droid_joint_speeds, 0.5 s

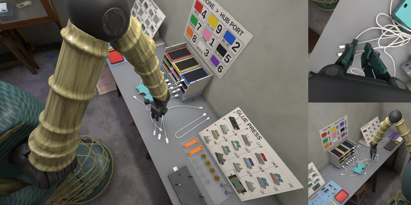R joints 147 3 -16 128 15 -20 62, 554 -361 89, 0 -3 -100, 100 -2 0, 21. Torso joints 653. Base. Camera 191 -501 943, 44 21 -87, 59 -80 10

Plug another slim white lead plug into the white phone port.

[-0.15, 0.15, -0.06, 0.03, 0.08, 0.21, 0.04, 0.81, 0.000, 0.000, 0.000, 0.000]
